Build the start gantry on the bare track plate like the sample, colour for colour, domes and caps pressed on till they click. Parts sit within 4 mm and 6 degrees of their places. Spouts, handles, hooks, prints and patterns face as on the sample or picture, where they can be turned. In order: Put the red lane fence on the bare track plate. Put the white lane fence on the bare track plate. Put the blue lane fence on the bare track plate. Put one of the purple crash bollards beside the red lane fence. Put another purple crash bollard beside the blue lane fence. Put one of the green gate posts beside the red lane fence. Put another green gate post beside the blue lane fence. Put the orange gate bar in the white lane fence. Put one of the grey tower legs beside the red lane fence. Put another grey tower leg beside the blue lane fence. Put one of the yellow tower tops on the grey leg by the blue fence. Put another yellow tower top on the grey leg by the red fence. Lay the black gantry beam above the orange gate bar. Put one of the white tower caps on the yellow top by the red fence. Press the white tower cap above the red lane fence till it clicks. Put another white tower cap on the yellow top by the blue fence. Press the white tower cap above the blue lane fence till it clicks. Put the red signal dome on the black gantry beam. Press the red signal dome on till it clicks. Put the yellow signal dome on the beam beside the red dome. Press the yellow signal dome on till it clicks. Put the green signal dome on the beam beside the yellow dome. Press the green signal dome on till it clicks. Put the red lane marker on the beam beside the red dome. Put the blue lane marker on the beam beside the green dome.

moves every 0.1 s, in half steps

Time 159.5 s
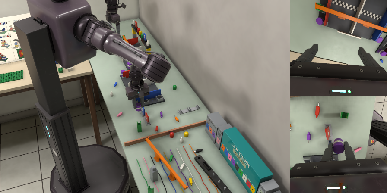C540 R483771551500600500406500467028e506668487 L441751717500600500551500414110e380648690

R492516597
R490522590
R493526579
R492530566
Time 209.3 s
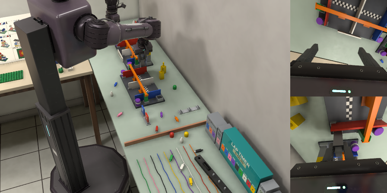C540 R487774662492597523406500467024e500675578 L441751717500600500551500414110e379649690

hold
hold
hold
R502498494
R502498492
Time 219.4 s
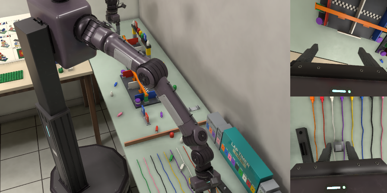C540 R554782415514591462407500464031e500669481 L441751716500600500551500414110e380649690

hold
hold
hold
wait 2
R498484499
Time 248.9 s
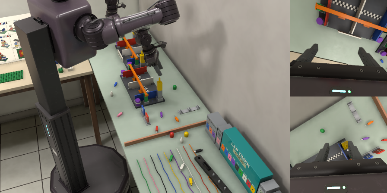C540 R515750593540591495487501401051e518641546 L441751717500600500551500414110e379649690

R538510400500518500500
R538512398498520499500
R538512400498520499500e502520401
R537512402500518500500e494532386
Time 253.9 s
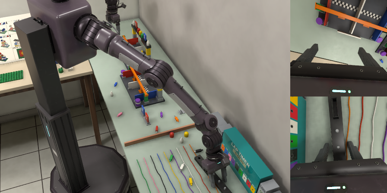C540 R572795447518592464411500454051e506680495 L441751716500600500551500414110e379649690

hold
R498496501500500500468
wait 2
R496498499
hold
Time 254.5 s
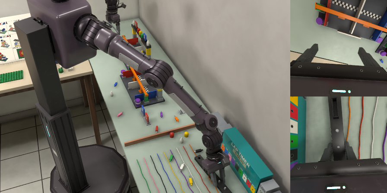C540 R572795447518592464411500454031e506680495 L441751717500600500551500414110e379649690

hold
hold
hold
R498484501
R498466501
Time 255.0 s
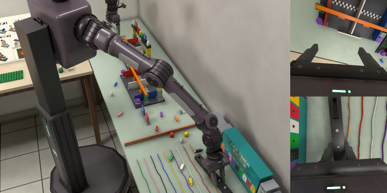C540 R572793447518592464411500454030e507679494 L441751716500600500551500414110e379649690

R499448498
R496434499
R495416505500498500500
R493404509500496500500
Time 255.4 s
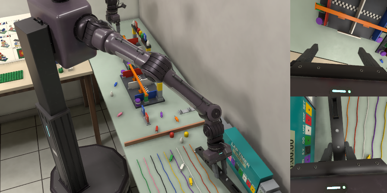C540 R572777448519591464412500453030e504665484 L441751716500600500551500414110e379649690

R491398516500492500500
R486398527500486500500
R482406545500478500500
R477418562500472500500
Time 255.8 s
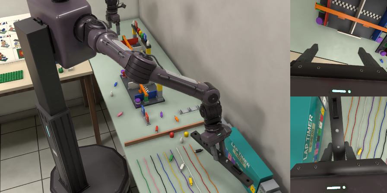C540 R569756456524591467419500442030e490655470 L441751716500600500551500414110e379649690

R474436572500466500500
R473454577500464500500
R471470577500464500500
R471478577500462500500
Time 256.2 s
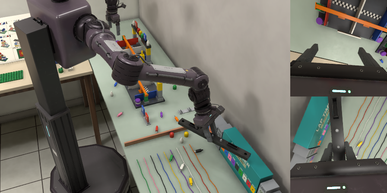C540 R563747473532591474438500422030e479652463 L441751717500600500551500414110e379649690

R470482579502462501500e476496489
R470486579502464501500e484504491
R468490578500464500500
R468492578500462500500
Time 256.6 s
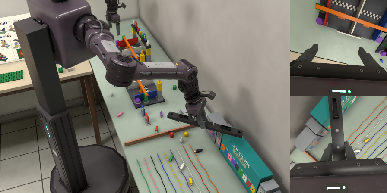C540 R557744490538591485463500407030e474651461 L441751716500600500551500414110e379649690

R468492578500462500500
R468492578502464501500
R468494578502464501500
R468496578500462500500e508508502
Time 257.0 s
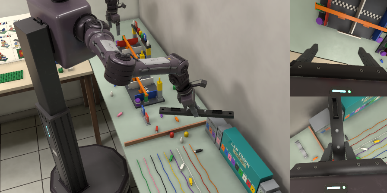C540 R550743508540591496491500400030e473650461 L441751717500600500551500414110e379649690

R468498578500462500500
R468496580500462500500
R466498578500464500500
R466498578502464501500
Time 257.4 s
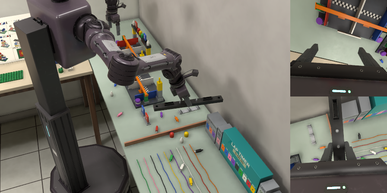C540 R543743526540591508520500402030e476651462 L441751717500600500551500414110e379649690

R466498578502462501500
R466498578500462500500
R466498578500464500500
R466500578500464500500
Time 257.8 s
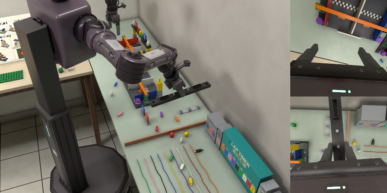C540 R536743543535592519547500412030e482652465 L441751717500600500551500414110e379649690

R466500578502462501500
R466500578502462501500
R465500575500464500500
R465500575500464500500
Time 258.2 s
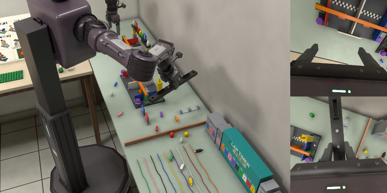C540 R529744561528592528571500429030e491654471 L441751717500600500551500414110e379649690

R464498577501462498500
R464500577501462498500
R465500575502464501500
R465500573502464501500
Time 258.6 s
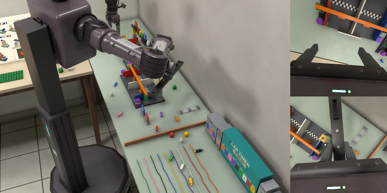C540 R521744578519591536588500453030e501658480 L441751717500600500551500414110e379649690

R465500575500462500500e548514559
R465502575500462500500e547508569
R465500575500464500500
R463502573500464500500
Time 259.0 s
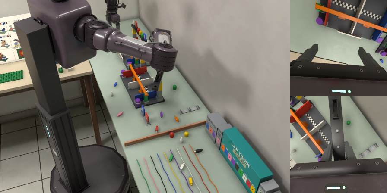C540 R514745596508592540598500480030e511661494 L441751717500600500551500414110e379649690

R463502573500462500500
R463502573500464500500
R466504572502464501500
R466504570502464501500
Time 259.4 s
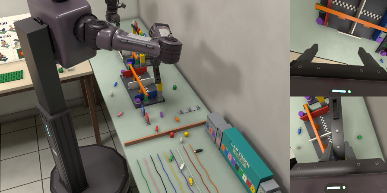C540 R506746612496592540600500509030e517663510 L441751717500600500551500414110e379649690

R469504562500468500500
R473506553501474498500
R478510544502478501500
R482514535502482501500
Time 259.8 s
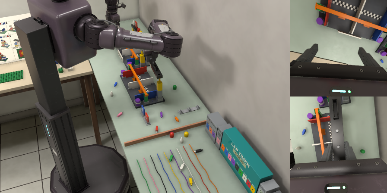C540 R501749624488591539596500529030e520665524 L441751717500600500551500414110e379649690

R488516520500488500500
R494518507500494500500
R498512499
hold
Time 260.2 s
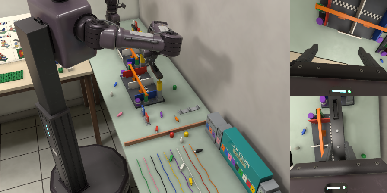C540 R499752626486591538595500533030e520667529 L441751717500600500551500414110e379649690

hold
hold
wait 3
R501500496
hold
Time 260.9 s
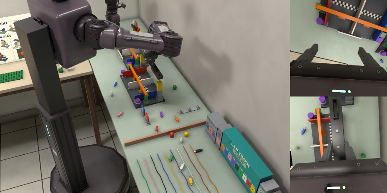C540 R500752626487591538595500533030e520667528 L441751717500600500551500414110e379649690

hold
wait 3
R499502496
R499506496
R499514498
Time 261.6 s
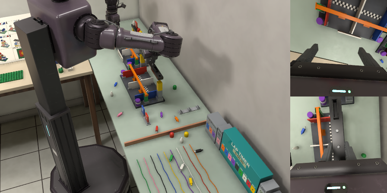C540 R500754626487591538595500533030e519668528 L441751717500600500551500414110e379649690

R499522498
R499522498
R499520498
R499516498
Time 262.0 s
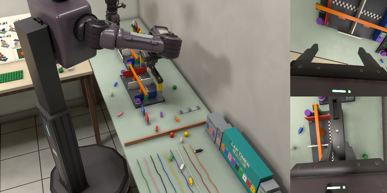C540 R500759626487591538595500533030e519670529 L441751717500600500551500414110e379649690

R499514498
hold
hold
hold
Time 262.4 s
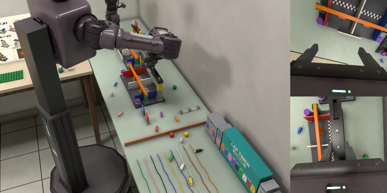C540 R500760626487591538595500533030e519671529 L441751717500600500551500414110e379649690

R499502498500500500511 L499510487500506500460
R499500498e501492511 L501520475500510500460
R499498498e501492511 L498524460500514500460
Re500498506 L498526446500520500500
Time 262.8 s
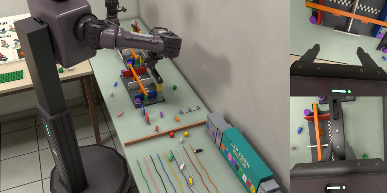C540 R500760626487591538595500533031e519669530 L441756710500600500543500410095e379650690

L499526429500526500460
R499494498 L500522417501530498460
R499482498 L498520408501534498465e509500498
R501470498 L499520404500536500500
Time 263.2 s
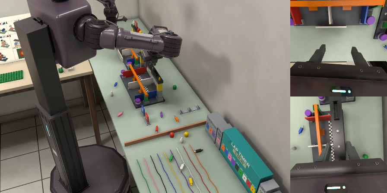C540 R500757626487591538595500532041e519669529 L441761692500600500520500402063e378651690

R505466495499508498500 L499518404500536500500e517516498
R511468491496514499500 L499518404500534500500e515526500
R516474488494522498500 L499516406500534500500
R521482485492528498500 L499516406500536500500
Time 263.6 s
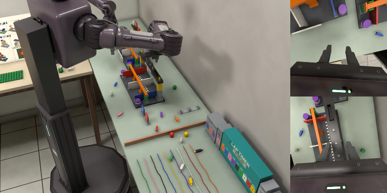C540 R503751624493593536598500520041e520666528 L441765671500600500492500400038e381655690

R524486482490532497500 L499516404500536500500
R526488480490534499500 L499514404500536500500
R524488480490532499500 L501514407500536500500
R524488480490532499500 L499516406500536500500e561514482
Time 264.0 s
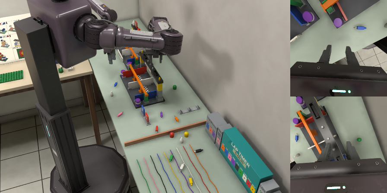C540 R509749620502595530600500494041e520664528 L442769650500600500465501406038e391658688

R522490481491534502500 L499516406500536500500e564516478
R522490481491534502500 L499516406498534499500e563520474
R522490479489534501500 L499516404498534499500e567522467
R522488481489534501500 L499516406500536500500
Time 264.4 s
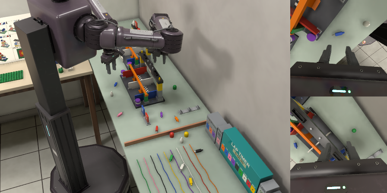C540 R514747616507597522595500468041e520663529 L442773629500600500441500420038e405662682

R520488481491532504500 L498520410500534500500
R520490481491532504500 L499522415500532500500
R520490481491534504500e502484517 L499520421500530500500
R519490482492534506500e502474517 L498522431500526500500
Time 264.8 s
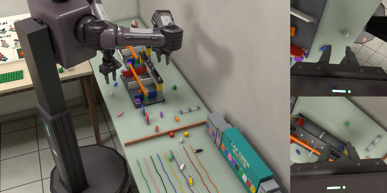C540 R519745611508599513583500445041e520661531 L442778610500600500423500436038e420669671

R519488482492532506500e501472511 L496524445500520500500
R518488480492532506500e501476513 L497526460499516498500
R517486482492534506500e501476513 L496526476498510499500
R517484484493532504500e499474512 L498522491500504500500
